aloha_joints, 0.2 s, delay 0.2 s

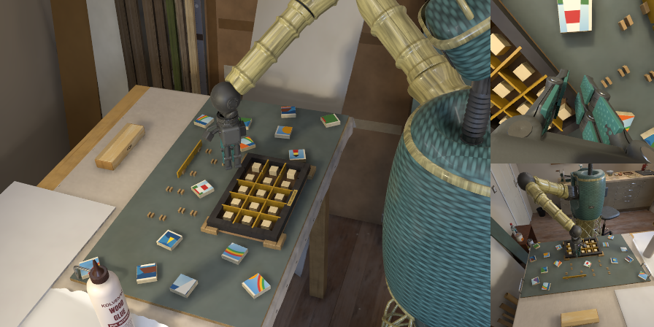R joints 127 38 36 111 -70 -55 17, 702 -224 1005, 2 0 -100, 60 -80 1, 22. Torso joints 716. Base. Camera 86 961 2073, 34 -70 -63, -92 -38 -8
[2.222, 0.661, 0.635, 1.937, -1.225, -0.961, 0.288, 0.20, 0.716, 0.000, 0.000, 0.000]

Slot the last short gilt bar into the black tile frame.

[2.059, 0.649, 0.772, 1.621, -1.169, -1.092, -0.530, 0.20, 0.716, 0.000, 0.000, 0.000]
